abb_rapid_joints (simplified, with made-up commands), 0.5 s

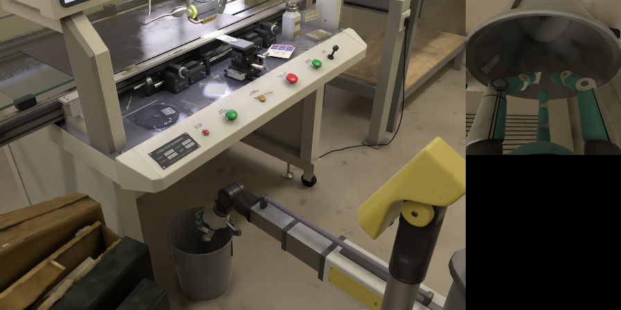R joints -41 112 112 6 -61 -73, 626 530 281, 31 38 -87, -43 87 23, 30, tips 0 -23 146, 20 11 147, -20 12 147. Torso joints 16. Camera -555 480 1432, 82 -4 -58, -6 -100 -3
MoveAbsJ [-41.0,112.4,111.7,5.7,-61.3,-73.3], v10, fine, tool0;
g_MoveTo 29.9;
Set_thumb [0.0,-22.8,146.4];
Set_index [19.9,11.4,146.6];
Set_middle [-19.9,11.7,146.8];
Set_torso [16.0];

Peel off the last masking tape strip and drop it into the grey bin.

MoveAbsJ [-41.1,113.6,112.9,5.6,-61.6,-73.2], v10, fine, tool0;
g_MoveTo 29.6;
Set_thumb [0.0,-23.1,146.9];
Set_index [20.0,11.6,146.9];
Set_middle [-19.8,11.5,147.0];
Set_torso [17.1];
